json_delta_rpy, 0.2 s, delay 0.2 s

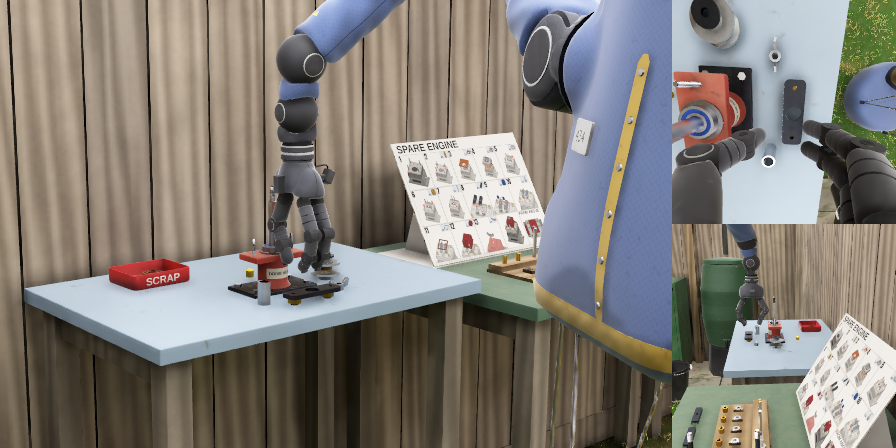R 366 -734 883, -1 1 -100, -43 90 2, 46, tips 0 -35 176, 15 34 178, -15 34 178. Base. Camera 773 1176 1322, -24 -95 -19, -97 24 1

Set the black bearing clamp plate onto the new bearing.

{"arm": {"position": {"x": -4.4, "y": 0.6, "z": -6.7}, "grip": 0.31}}
